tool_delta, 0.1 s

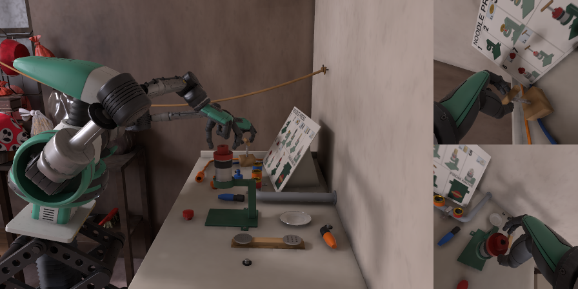R 9 331 1193, 1 100 1, 99 -1 -13, 58, tips 9 11 124, 25 84 125, 6 84 125, -9 42 56, -22 42 51. L 123 468 1747, 18 87 45, -96 25 -10, 26, tips 15 -26 124, 24 -67 126, 6 -68 125, -10 -40 66, -21 -39 60. Base. Camera 1368, -1 27 96, 100 3 0

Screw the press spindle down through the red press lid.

R500500477500500500512t504493500i500505500m500505500r499499504l501498505 L501500502500500500492t500496500i500505500m500505500r500500500l500500500 B500500500
